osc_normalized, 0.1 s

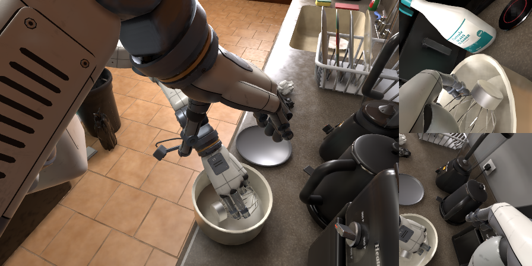R 335 -290 364, 0 0 -100, 100 0 0, 96, tips 15 -12 123, 21 106 124, 4 106 125, -13 107 122, -28 104 102. L 396 -239 67, 33 -17 -93, 4 99 -17, 71, tips 15 -3 125, 24 -88 125, 6 -92 125, -10 -43 56, -22 -41 51. Camera 221 -479 588, 26 65 -71, 92 -38 -2

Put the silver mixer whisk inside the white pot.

[0.000, 0.000, 0.000, 0.000, 0.000, 0.000, -1.00, 0.000, 0.000, 0.000, 0.000, 0.000, 0.000, 0.000, 0.000, 0.000, 0.000, 0.000, 0.000, 0.000, 0.000, 0.000, 0.000, 0.000, -0.017, 0.000, 0.000, 0.000, -0.18, 0.000, 0.000, 0.000, 0.000, 0.000, 0.000, 0.000, 0.000, 0.000, 0.000, 0.000, 0.000, 0.000, 0.000, 0.000]
